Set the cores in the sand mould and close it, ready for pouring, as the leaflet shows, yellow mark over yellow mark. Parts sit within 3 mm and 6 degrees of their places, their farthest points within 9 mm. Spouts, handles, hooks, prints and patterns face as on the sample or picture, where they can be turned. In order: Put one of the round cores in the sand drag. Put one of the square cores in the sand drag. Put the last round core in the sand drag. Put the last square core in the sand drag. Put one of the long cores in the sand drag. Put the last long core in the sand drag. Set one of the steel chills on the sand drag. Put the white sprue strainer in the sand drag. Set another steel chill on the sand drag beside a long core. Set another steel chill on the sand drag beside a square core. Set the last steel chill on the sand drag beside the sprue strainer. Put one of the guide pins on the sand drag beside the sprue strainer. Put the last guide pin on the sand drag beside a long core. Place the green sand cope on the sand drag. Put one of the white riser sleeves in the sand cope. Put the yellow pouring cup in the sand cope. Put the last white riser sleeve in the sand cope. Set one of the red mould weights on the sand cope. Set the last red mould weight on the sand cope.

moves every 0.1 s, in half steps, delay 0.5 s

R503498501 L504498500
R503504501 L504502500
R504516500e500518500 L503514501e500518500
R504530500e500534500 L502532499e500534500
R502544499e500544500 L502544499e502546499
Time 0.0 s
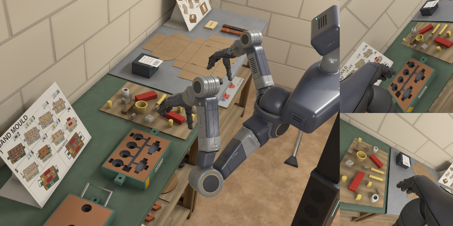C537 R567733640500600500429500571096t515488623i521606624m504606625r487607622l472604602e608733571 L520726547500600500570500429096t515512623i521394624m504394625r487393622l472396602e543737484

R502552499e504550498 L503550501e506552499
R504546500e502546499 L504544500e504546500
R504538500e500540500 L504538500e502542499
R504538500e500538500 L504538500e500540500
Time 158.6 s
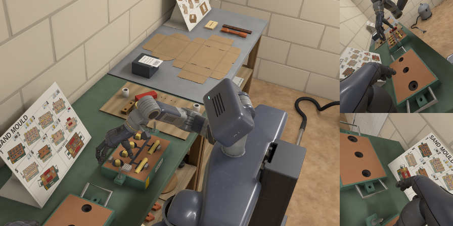C537 R465763531497600498403497475096t515488623i524605624m506606626r490541566l478539560e534759586 L414759429507598516461517409096t515512623i521394624m504394625r487393622l472396602e467736383

hold
hold
R502502499500496500500t500512502i500490501m500493500 L503502501t500493501i500507501m500508500r500508500l500505503
R498506496499490503500t500516502i500486501m500488500 L503506501t500489501i500512501m500512500r500512500l500509505e501492497
R495508494499484503500t500514500i500487500 L503508501t500488501i500513501m500512500r500512500l501509504e503492496
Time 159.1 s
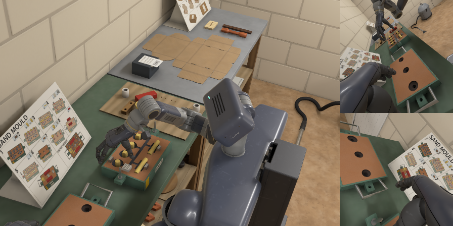C537 R465763531497600498403497475096t515488623i524605624m506606626r490541566l478539560e534759586 L414759429507598516461517409096t515512623i521394624m504394625r487393622l472396602e467736383

R492510493499480503500t500509500i500489500m500489500 L504510500t500488500i500511500m500512500r500512500l501510504e503496496
R491514491500476504500t500510500i500488500m500489500 L504514503t500488500i500511500m500512500r500512500l500508503
R491516491498474505500t500513500i500488500m500488500 L503516501t500488500i500511500m500512500r500512500l500513502
R489516492497474504500i500489500m500488500 L503518501t500488500i500511500m500512500r500512500l500514501
R490514489497476504500t500509500i500488500m500488500 L504520500t500489500i500512500m500512500r500512500l500510500
R490514489498476505500t500509500i500495500m500487500 L504522500t500490500i500511500m500512500r500511500l500509499
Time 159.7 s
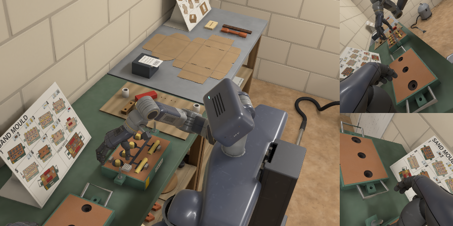C537 R464765530496600497406496466073t515504625i524590625m506594626r490541566l478539560e535761586 L414761429507599516461517409078t515500624i521408626m504406625r488406622l472405607e468735381

R491516491498474505500t500504500i500495500m500494500 L503522501t500491500i500506500m500505500r500505500l500503500
R491516491497474504500t500503500m500495500 L503524501t500497500i500504500m500504500r500504500l500504500
R488514490497476504500t500502499m500498499 L503526501m500501500
R489514492497476504500t501507498i499496499m500495498r500500498l501501499 L504524500t500495499i500505499m500503499
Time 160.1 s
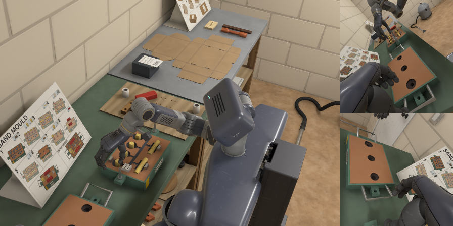C537 R461768527494600495414492449045t515517625i524575626m506579626r490541566l478539560e535764584 L414765429507599516461517409048t515485624i521422626m504422625r488422622l473422610e468737381

R491514491497476504500t500502500i499500500m500499500r500499500l501500500 L504522500t500498500i500500499m500501500
R491514491497478504500i500501500 L503520501i500499500e500502500
R492514493496478502500m500502501r500500501l500500501 L503518501
R493512495498480501500 L503516501
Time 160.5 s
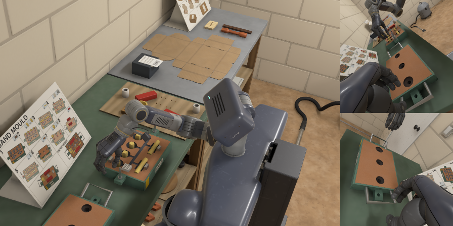C537 R458772525492599492426489433031t515523625i524569626m506569626r490541566l478539560e535766582 L414771429507598516461517409030t515476625i521431626m504431625r488430622l472427610e469741381

R493512495499480503500 L504516503
R495512494497482504500 L504516503
R495512494496484502500 L504514500
R495512494498484501500e488494495 L504508500
